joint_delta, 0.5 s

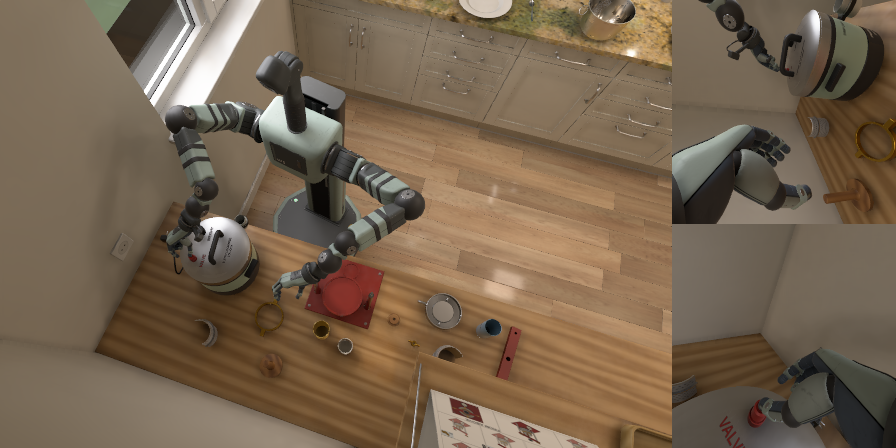R joints 138 12 50 96 66 -1 47, 588 -131 257, 34 26 -90, 61 -79 0, 16, tips 18 20 104, 13 61 105, 6 36 62, -8 34 55. L joints 150 60 41 107 30 -17 -108, 543 250 286, 53 6 -84, -36 92 -17, 44, tips 13 -10 104, 18 -67 105, 3 -67 105, -10 -68 102. Torso joints 746. Base. Camera 709 510 1527, -33 -18 -93, -47 88 0

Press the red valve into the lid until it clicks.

R502492498493503489495504t488496501i500500500m500500500r500500500 L503501500502502499501499t500500500i500500500m500500500r500500500 T499 B500500500
